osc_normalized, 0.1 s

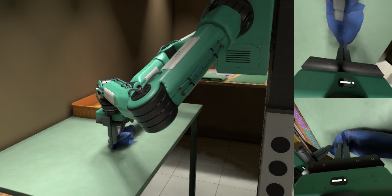R 497 198 44, 0 67 -74, -7 -74 -67, 4. L 473 289 52, 1 -7 -100, -100 0 -1, 2. Base. Camera -26 1189 489, 36 -90 -26, -93 -37 -1

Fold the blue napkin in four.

[-0.001, 0.006, 0.000, 0.000, 0.000, 0.000, 0.60, 0.000, 0.000, 0.000, 0.000, 0.000, 0.000, 0.94, 0.000, 0.000, 0.000]
